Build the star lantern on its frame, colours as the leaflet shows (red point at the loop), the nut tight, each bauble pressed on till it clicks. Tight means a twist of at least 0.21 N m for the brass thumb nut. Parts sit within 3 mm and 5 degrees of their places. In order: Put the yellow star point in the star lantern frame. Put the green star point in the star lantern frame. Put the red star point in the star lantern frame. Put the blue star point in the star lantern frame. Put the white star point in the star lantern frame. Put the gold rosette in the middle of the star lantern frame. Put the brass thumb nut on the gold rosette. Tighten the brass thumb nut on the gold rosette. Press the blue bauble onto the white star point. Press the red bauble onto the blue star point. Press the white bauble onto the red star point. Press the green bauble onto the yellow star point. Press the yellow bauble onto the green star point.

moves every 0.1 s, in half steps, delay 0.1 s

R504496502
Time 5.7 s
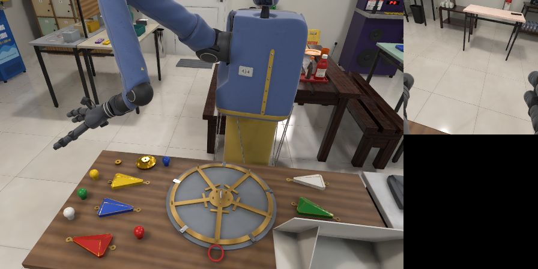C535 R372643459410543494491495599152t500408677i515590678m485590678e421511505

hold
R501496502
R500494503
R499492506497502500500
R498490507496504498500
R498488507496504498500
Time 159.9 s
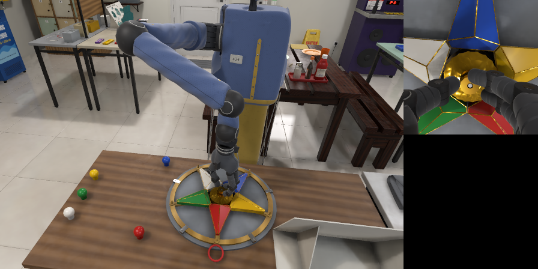C535 R521690431500600500574500433024t500471676i515509674m485527678e441565490

R465460537475440507500t500495500i500523502
R460482546470428511500t500502500i500509501e428486554
R456496547469422516500i500501501e426498555
R456502547472422522500m500500499e432500553
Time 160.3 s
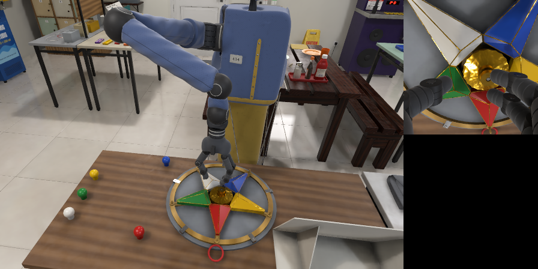C535 R512683438499598480597496475049t500464676i515536677m485535679e429556501

R456502547477422526500e444492551
R456500547481420530500e447490552
R454500548487420533500e451490551
R451500548497422535500
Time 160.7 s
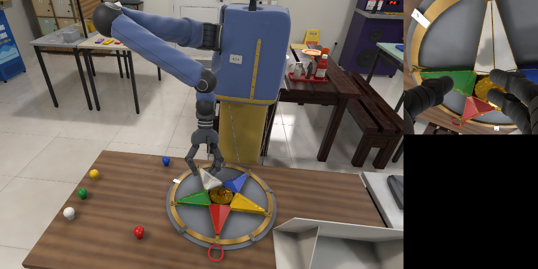C535 R502684448498593462593516533047t500465676i515534678m485534678e416554512

R453500547503422536500
R454500546505422536500e465490543
R453500547507422538500e469486542
R453498547508422537500e469488545
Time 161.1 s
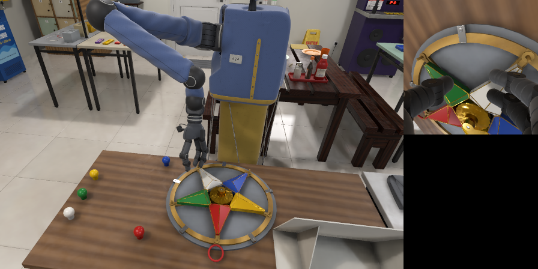C535 R491684458496592462551535578047t500465676i515534678m485534678e408551522

R453498547508420537500
R453500547508420537500
R453500547510422535500e467498546
R453500547510420535500e459516552
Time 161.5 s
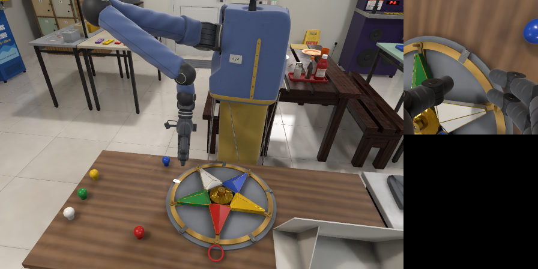C535 R482685467494593463496536593047t500465676i515534678m485534678e400549532

R454500546510422535500e443550560
R453500547511422534500e448546561
R453500544511424534500e450550559
R458498543510426533500e457548556
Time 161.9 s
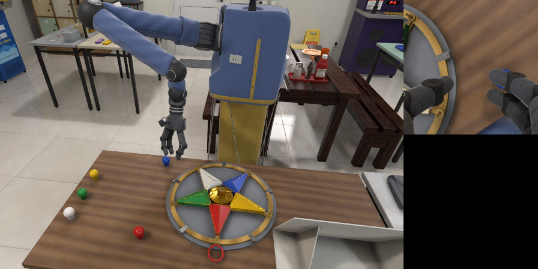C535 R469685478491594466430518569047t500465676i515534678m485534678e390554544

R465500537511440527500
R480498523506460518500
R490498513505478509500
hold
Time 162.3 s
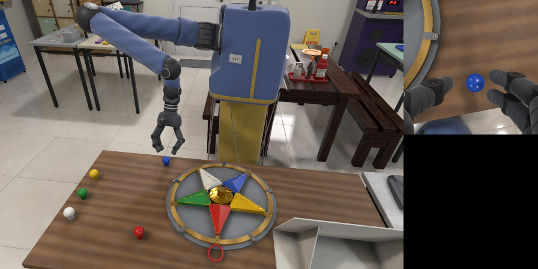C535 R462686485489594468407501536047t500465676i515534678m485534678e384560553

hold
R503500500
R501512502
R500528503498500501500
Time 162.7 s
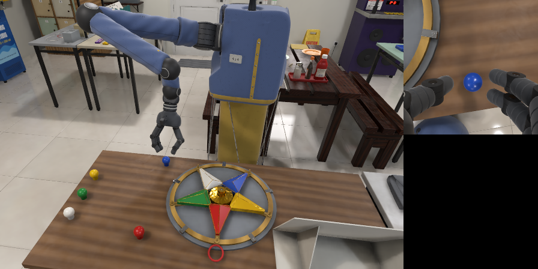C535 R462686485489594468406501535047t500465676i515534678m485534678e383561554

R501546504
R501556504
R501550502e495550494
R501536502e491554502
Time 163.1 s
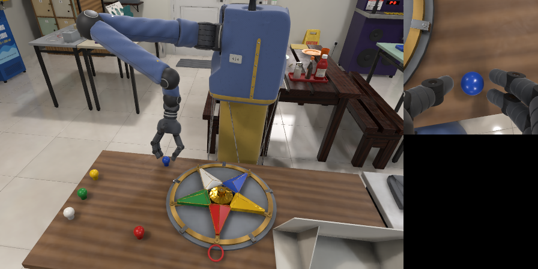C535 R461697485488594468406500535047t500465676i515534678m485534678e383567551

R502516503e490538510
R502502503500500500500e491518512
hold
hold
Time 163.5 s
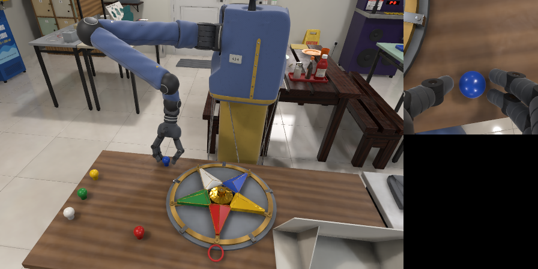C535 R461701485488594468406500535047t500465676i515534678m485534678e382574551

R503498500
hold
Rt500504500i500495500m500496500
hold
Rt500504500i500495500
Rt500504500i500495500m500496500
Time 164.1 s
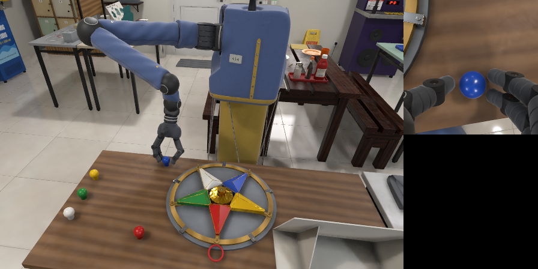C535 R461701485488594468406500535044t500467676i515532678m485533678e382574551

Rt500504500i500495500m500496500
Rt500504500i500495500
Rt500504500i500495500m500496500
Rt500504500i500495500m500496500
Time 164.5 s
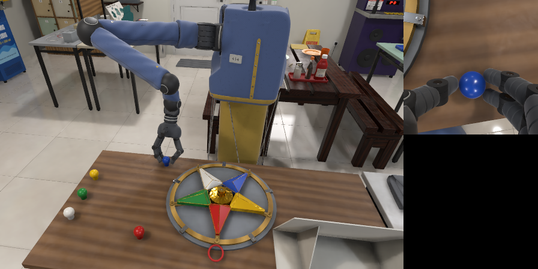C535 R462701485488594468406500535032t500472676i515526678m485528678e382574551

R504488502t500499501i500500499
R507472499t500499500i500500499m500496500
R531456494500494500500t500509497i500492498m500495499
R569446484500486500500t500519493i500486496m500490497
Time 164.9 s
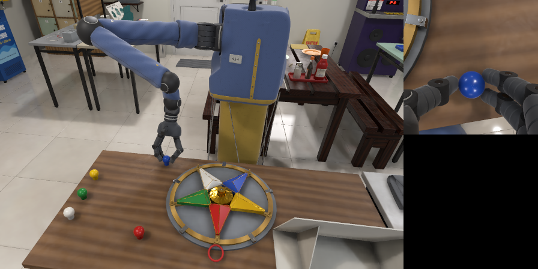C535 R462698485488594468406500535030t500472677i515525678m485525678e382573551

R596446473501480502500t500519493i500486496m500490496e548458425
R612452468501476502500t500517494m500489496e561456412
R618460469500474500500e566462416
R612472471500476500500t500517494i500485495m500488496e561480422
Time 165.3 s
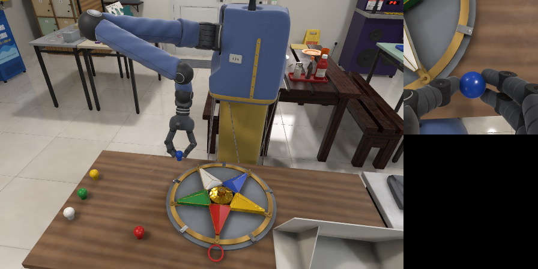C535 R480687480493594467402500521026t500475676i515523678m485524677e393563535

R584494480502482499500e544498443
R545520490500490497500t500516494i500486495m500489496
R513526497499496498500t500518494i500484495m500487496
R501512502t500520492i500482494m500486495
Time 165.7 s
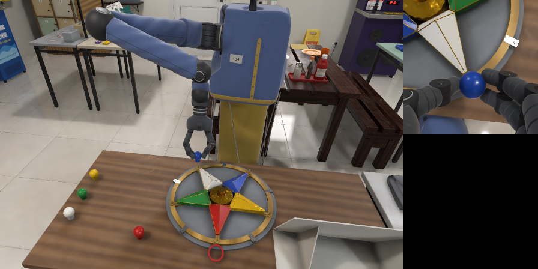C535 R498686475497594467400500508026t500475676i515523678m485524677e405561521

Rt500519493i500483495
Rt500515495i500486496m500489497
hold
R501500502i500486495
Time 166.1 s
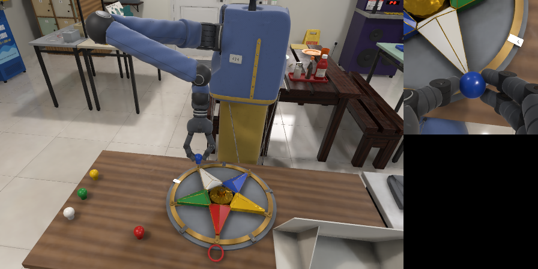C535 R498688475497594466400500507026t500475676i515523678m485524677e405562520

R501506502503500500500
R501508502506500501500
R502508503
R504508502501500502500
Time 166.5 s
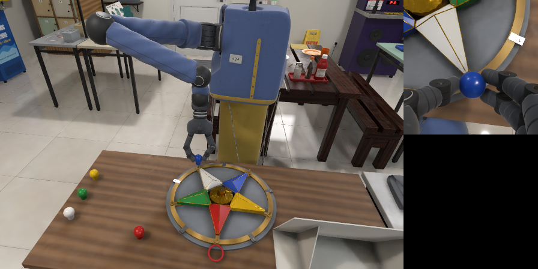C535 R498690475497595468400500507026t500475676i515523678m485524678e405563519

R504508502
R501508502
R501508502
R501508502
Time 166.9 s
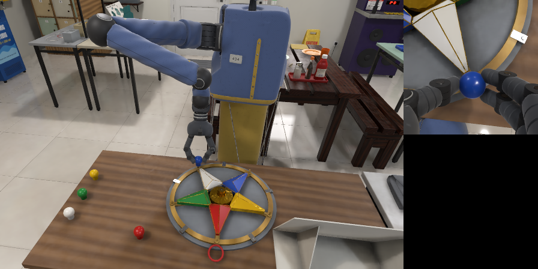C535 R498692475497595469400499507026t500475676i515523678m485524678e405565518

R503508500
R503508500
R504508502
R504508502
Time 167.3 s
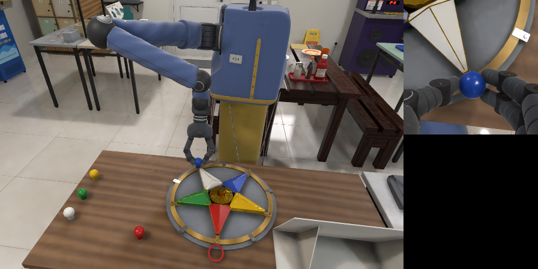C535 R498694475497595469400499507026t500475676i515523678m485524678e405567518

R503508500
R501508502t500516494i500485495m500489496
R501512502t500519493i500484494m500487495
R501516502t500521492i500482494m500485495
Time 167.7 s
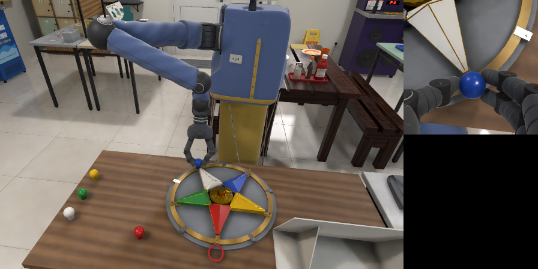C535 R498696475497595469400499507026t500475676i515523678m485524677e405568517

R501520502t500522491i500481493m500485495
R501522502t500522491i500481494e497514500
R501498502e492502506
hold
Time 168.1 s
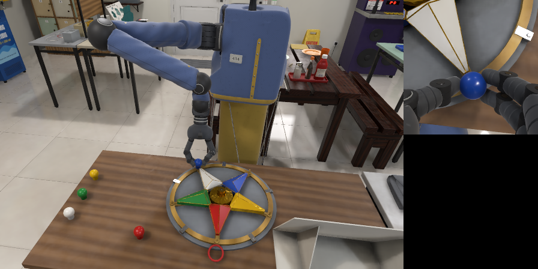C535 R498696475497595468400499508024t500476675i515524677m485523677e406568517

hold
hold
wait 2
R501498502500500500500
hold
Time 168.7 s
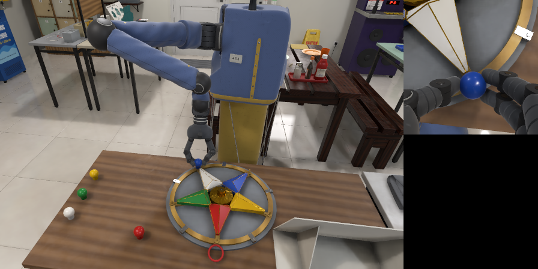C535 R498696475497595468400499508025t500476675i515523677m485523677e405569517

hold
hold
R501498502500500500500
hold
hold
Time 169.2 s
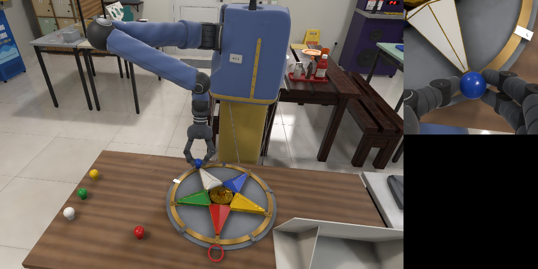C535 R498696475497595468400500508025t500476675i515523677m485523677e405569518

hold
R503498500t500518493i500485495m500487495
R503500500501498502500t500507498i500494499m500495499
Rt500499500i500501500m500501500
R503496500t500498500i500502500m500502500
R503484500t500497500i500503500m500503500
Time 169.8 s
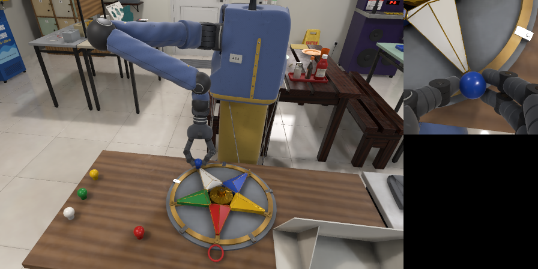C535 R498696475497595468400499507028t500474676i515525678m485524678e405569518

R499466496t500496500i500504500m500504500
R488446479498502501500t500492500i500508500m500508500
R474436457496504501500t500493501
R458448429493506501500m500505500e472480539
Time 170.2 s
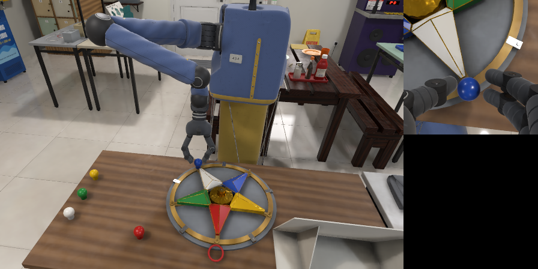C535 R496688472497595468400499508040t500468676i515531678m485531678e404564520

R447468409491506502500e476494531
R440480397491506502500e478508524
R441486399491506502500e482512519
R440492400491508502500e487512513
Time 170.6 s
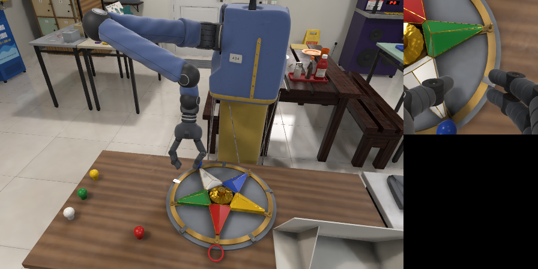C535 R484681451495593463401499512046t500465677i515534678m485534678e400562526

R441496401491508502500
R441496399491508502500
R441498399491508502500
R441498399491506502500t500499500e503516490
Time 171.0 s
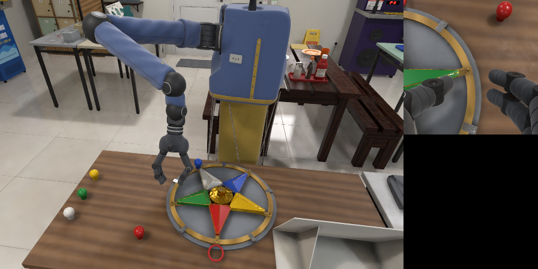C535 R471681429492591459402499518046t500465677i515534678m485534678e399564526

R440496400491506502500e507512487
R443496400494506502500e512514480
R443498400497508500500e519522470
R444502402499508498500e524518466
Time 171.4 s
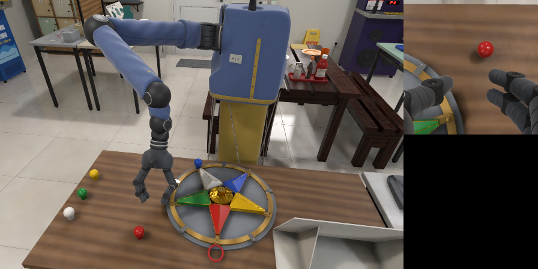C535 R457681406489589456403499523047t500464677i515534678m485534678e401566523

R451508414500506500500e527520464
R471518447
R490524477
R499514496
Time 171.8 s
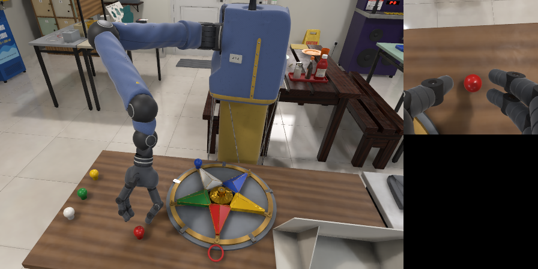C535 R448684390489590458404500526047t500464677i515534678m485534678e407570516

hold
R503498500
hold
R503502500
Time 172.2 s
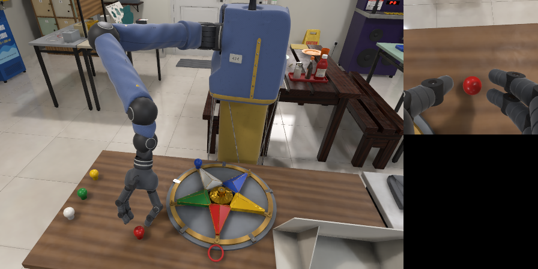C535 R448686390488590457404500526047t500464677i515534678m485534678e407571515

R501512502
R500526503
R500544503
R500556503
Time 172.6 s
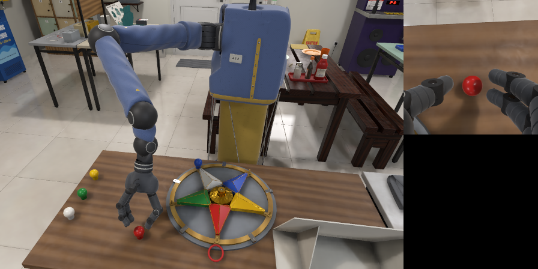C535 R447690390488590457404500526047t500464677i515534678m485534678e407573514

R500550503
R501534502
R502516503
R504502502
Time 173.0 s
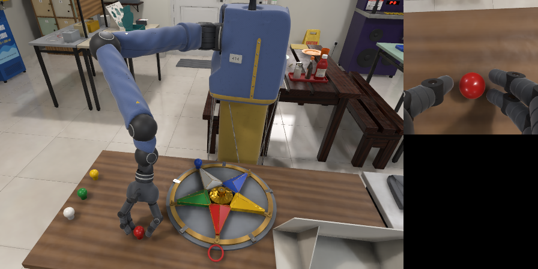C535 R447700390488590457404500526047t500464677i515534678m485534678e407579513

hold
hold
Rt500504500i500496500m500496500
Rt500505500m500495500
Rt500505500i500496500
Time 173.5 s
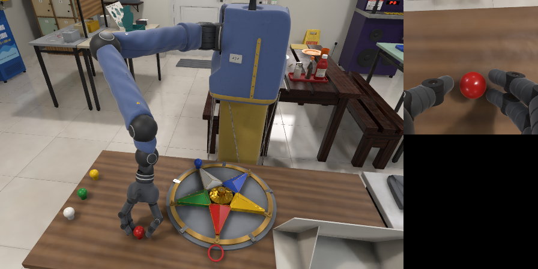C535 R447701390488590457404500526044t500466677i515532678m485532678e407580513

Rt500505500i500496500m500495500
Rt500505500i500496500m500495500
R501494502t500505500i500496500
R504480505t500505500i500496500m500495500
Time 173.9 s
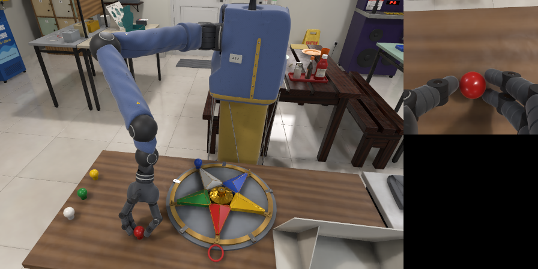C535 R447701390488590457404500526032t500472677i515527678m485527678e407580513

R512462509500498500500t500501500i500496500m500499500
R534442524500494500500t500501500i500500501
R558432541500492500500t500510497i500494498m500493498e497460510
R580432554500488500500t500519493i500488496m500486496
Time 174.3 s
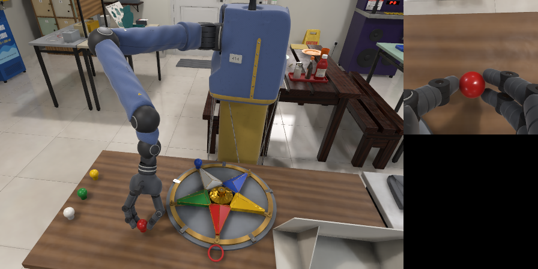C535 R452692394490589456403500524030t500473677i515526678m485526678e406576515

R593444564503486500500t500525489i500482493m500481493
R600460569503486500500t500523490
R601474571503484500500t500523490i500481493m500481493
R605488573503482500500i500482494e513488490
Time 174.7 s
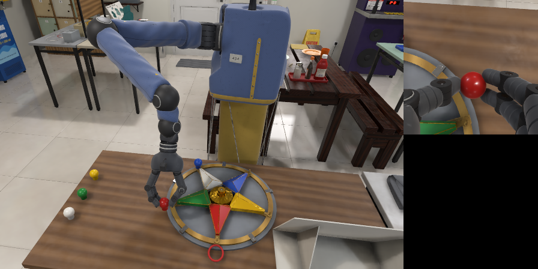C535 R471681407494589456401500514025t500476676i515525677m485524678e405567518

R606496575503484500500e516492485
R609498575502484499500e519492482
R605498573502484499500
R606498575502484499500
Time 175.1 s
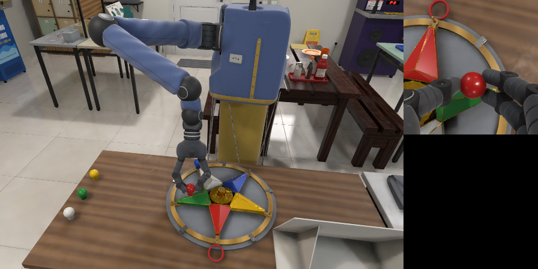C535 R494681423499590455400500501025t500476676i515524677m485524678e409564515

R606500575502482499500
R606500575502482499500
R605498573502484499500e545492463
R605498573500484500500e554488458
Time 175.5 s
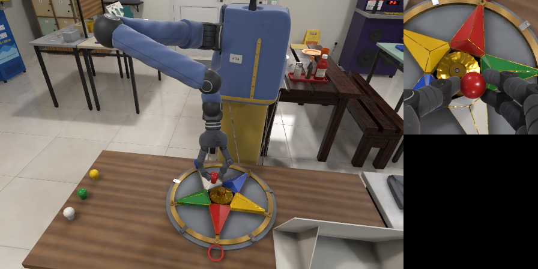C535 R516681440505590456401500489025t500476676i515524677m485524678e416563509

R606502575500484500500e557496456
R603508574502484499500e563504454
R602512573500484500500
R597518569500484500500
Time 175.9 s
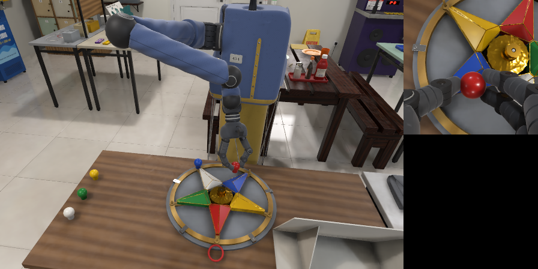C535 R539682456510589456403500477025t500476676i515524677m485524678e430560498

R589524562501486502500
R562526543502490499500
R533526523502494499500
R511516511
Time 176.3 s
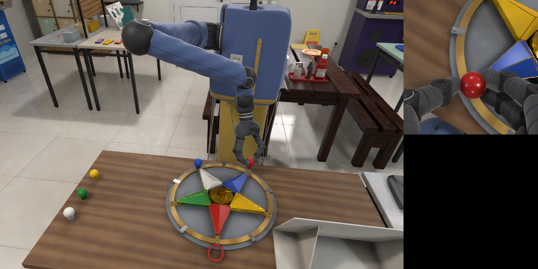C535 R554687467514590458405500469025t500476676i515524677m485524678e446563488

hold
hold
hold
R503500500497500500500
R501506502494500499500
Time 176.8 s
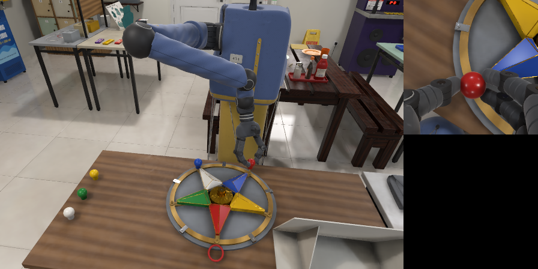C535 R555689468514590458405500468025t500476676i515524677m485524678e447565487

R501508502496500498500
R501508502
R501508502e500508500
R504510502
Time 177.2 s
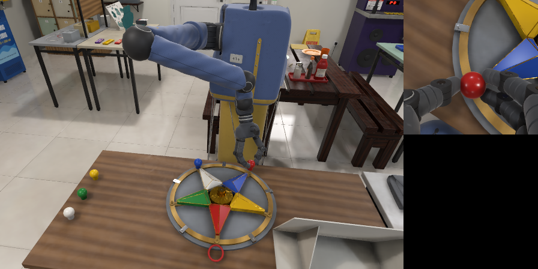C535 R555691467515588456405500468025t500476676i515524677m485524678e446568487

R504508502
R501508502
R501508502
R501508502
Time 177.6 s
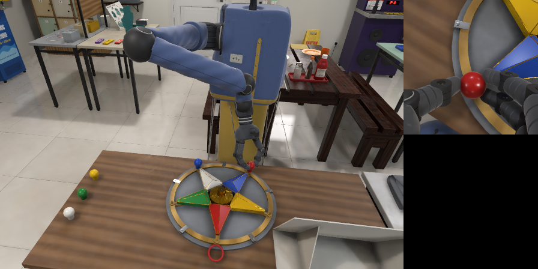C535 R555693467515588456405500468025t500476676i515524677m485524678e447569486

R503510500
R503510500
R502510503
R502508503
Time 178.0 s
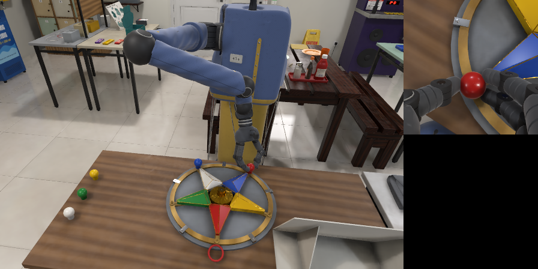C535 R555695467515588456405500468025t500477676i515524677m485524677e447571486

R501512502
R501518502
R501520502
R503498500500500500500
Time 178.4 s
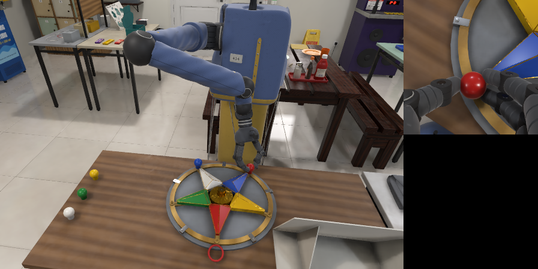C535 R555696467515588455405500468025t500477675i515525677m485524677e447572485

hold
hold
hold
hold
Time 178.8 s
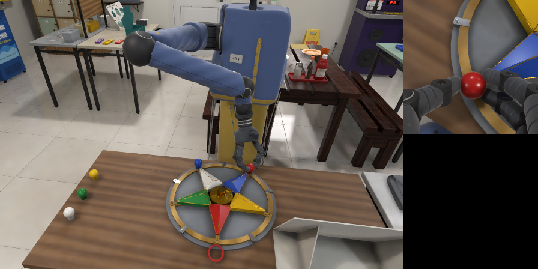C535 R555696467516588455405500468025t500477675i515525677m485524677e447572486

hold
R501498502
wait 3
Rt500522491i500483495m500482494
Rt500511497i500492498m500491498
R503500500t500499500i500500501m500500501
R503500500501500502500t500498500i500501500m500501500
R503498500t500497500i500503500m500503500
R504482502t500497499i500504499m500504499
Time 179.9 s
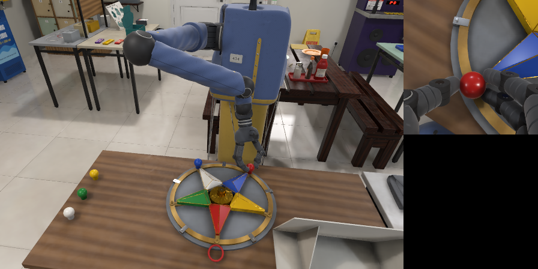C535 R555696467515588456405500468029t500474676i515526678m485526678e447572486

R498460504500502500500t500492500i500508500m500508500
R476434508504504502500t500492500m500508499
R451418515508508504500t500494501i500504501m500505500
R422416520511514504500e433422560
